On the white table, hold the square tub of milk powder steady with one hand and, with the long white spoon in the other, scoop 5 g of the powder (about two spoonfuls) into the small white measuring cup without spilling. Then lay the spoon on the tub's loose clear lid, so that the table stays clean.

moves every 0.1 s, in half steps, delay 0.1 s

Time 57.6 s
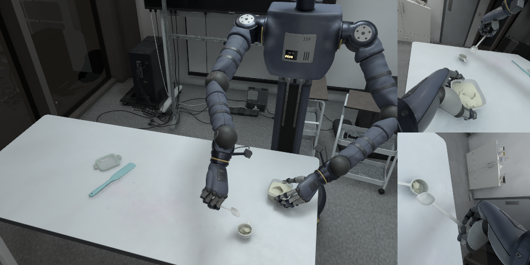C537 R500712433448585496526512404000t518536607i519554608m506543569r490541561l479540555e509661536 L568741471426557536544500590081t516502625i521404626m504408625r488410621l473411609e678692518

R575490545500484500500
R588492554500482500500
R595498556502480500500
R595502556502480500500
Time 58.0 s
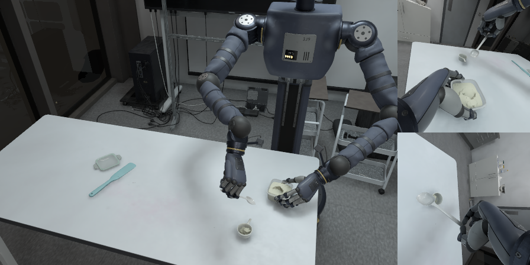C537 R518711443449585489538511408000t518536607i519554608m506543569r490541561l479540555e501666543 L568741471426557536544500590081t516502625i521404626m504408625r488410621l473411609e678692518

R595506556502480500500
R588512552502482500500
R577512544502484500500
R558510533502488500500
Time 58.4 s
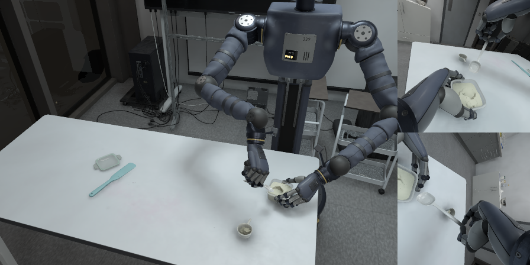C537 R536712454450585483550512414000t518536607i519554608m506543569r490541561l479540555e500671546 L568741471426557536544500590081t516502625i521404626m504408625r488410621l473411609e678692518

R536506520500492500500e500502502
R517504508
hold
R500500502
